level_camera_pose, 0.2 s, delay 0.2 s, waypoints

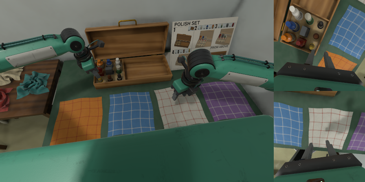R 200 479 272, 0 100 1, 91 0 40, 45. L -214 484 412, 15 99 6, 37 0 -93, 33. Base. Head -8 58. Camera 1415, 0 85 53, 100 0 0
R550620318500600501591500540045 L447621353515599506537500407033 B500500500 E500500

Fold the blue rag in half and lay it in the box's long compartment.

R541622317499600500576500565045 L452622343511599504530500405033 E499500
